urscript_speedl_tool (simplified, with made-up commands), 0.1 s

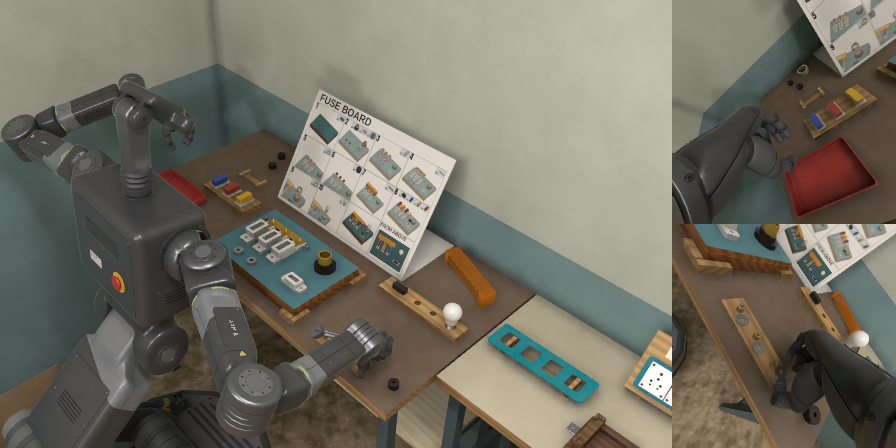R 78 1262 1094, 0 100 0, 29 0 96, 17, tips 17 24 106, 17 70 108, 6 43 75, -10 40 66, -21 39 60. L -435 1097 1766, 0 100 0, -74 0 -67, 28, tips 15 -25 124, 24 -68 125, 6 -68 126, -10 -40 66, -22 -39 59. Base. Camera 1272, 1 62 79, 100 -1 0

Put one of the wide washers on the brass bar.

right: speedl(in_tool([0.001, 0.003, 0.028, 0.00, 0.00, 0.00]), a=5)
right: rq_move(209)
right: set_thumb([0.000, 0.000, 0.000])
right: set_index([0.000, 0.000, 0.000])
right: set_middle([0.000, 0.000, 0.000])
right: set_ring([0.000, 0.000, 0.000])
right: set_little([0.000, 0.000, 0.000])
left: speedl(in_tool([0.000, 0.000, 0.000, 0.00, 0.00, 0.00]), a=5)
left: rq_move(182)
left: set_thumb([0.000, 0.000, 0.000])
left: set_index([0.000, 0.000, 0.000])
left: set_middle([0.000, 0.000, 0.000])
left: set_ring([0.000, 0.000, 0.000])
left: set_little([0.000, 0.000, 0.000])
set_base([0.000, 0.000, 0.00])
